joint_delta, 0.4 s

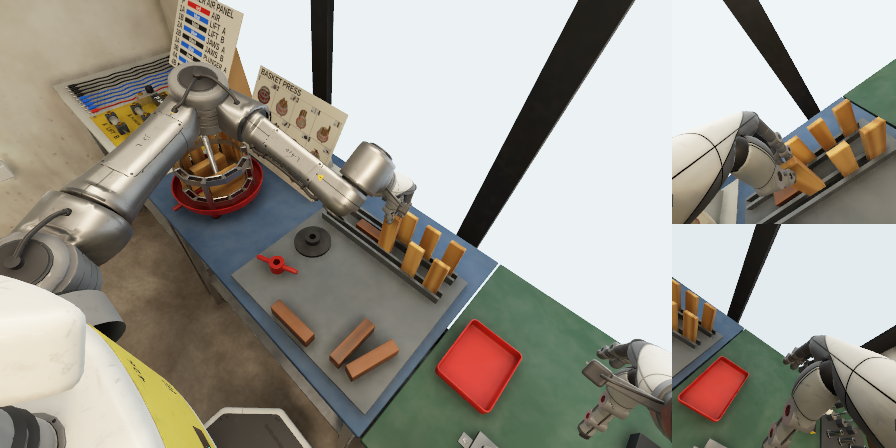R joints 69 95 -53 112 -96 67 -141, 558 -362 304, 0 0 -100, 100 0 0, 104, tips 9 -10 133, 25 112 135, 7 113 135, -11 113 131. L joints 89 50 -88 114 54 -73 93, 681 79 202, 1 0 -100, -100 -2 -1, 7, tips 16 -37 135, 26 -60 136, 7 -61 135, -11 -44 64. Torso joints 746. Base. Camera 211 -175 782, 47 44 -77, 71 -70 3

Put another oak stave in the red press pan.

R499500499500499498501500 L500641513613523510473493t501481494i497511496m499508496r500498496 T501
